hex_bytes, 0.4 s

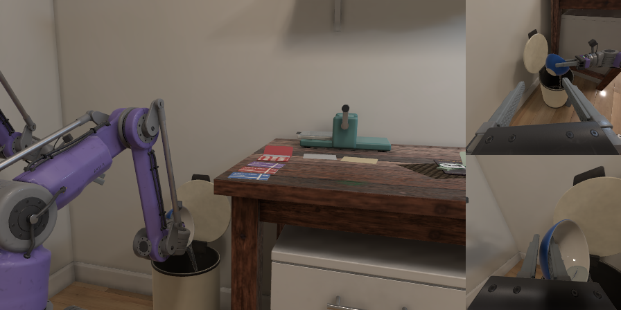R -230 449 1247, -29 4 96, 91 33 26, 17. L -451 317 1252, 84 49 26, 29 0 -96, 80. Camera 956, 0 18 98, 100 0 0

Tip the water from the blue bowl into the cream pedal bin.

8DC8BA73589CA3AA82FFF800800800800800800000
